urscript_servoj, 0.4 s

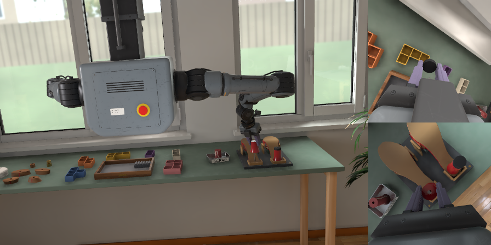R joints 63 82 -82 110 -56 -33 -39, 463 -501 112, 40 -24 -88, -52 -85 0, 35. L joints 89 40 -98 83 -62 -18 155, 658 250 176, 45 0 -89, 37 -91 18, 34. Torso joints 497. Base. Camera -1290 -316 655, 97 10 -23, 8 -99 -8
servoj([1.1057, 1.4241, -1.4331, 1.9149, -0.9851, -0.5712, -0.6741]) # right
rq_move(161) # right
servoj([1.5536, 0.6908, -1.7025, 1.4523, -1.0793, -0.3168, 2.7032]) # left
rq_move(162) # left
set_torso([0.497])
set_base([0.000, 0.000, 0.0000])

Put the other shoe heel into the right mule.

servoj([1.0729, 1.4094, -1.4495, 1.8908, -0.9276, -0.5835, -0.6993]) # right
rq_move(191) # right
rq_move(200) # left
set_base([0.000, 0.000, 0.0002])
